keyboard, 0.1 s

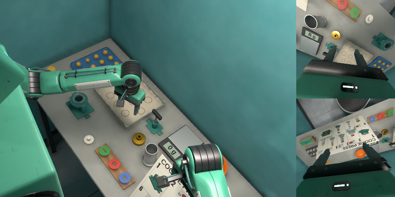R 190 884 332, 0 100 0, -49 0 87, 110. L 23 1073 744, 0 100 0, -85 0 52, 61. Base. Camera 1281, 8 80 59, 100 -9 0

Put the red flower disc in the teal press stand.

L> a5 f15 s17 q6
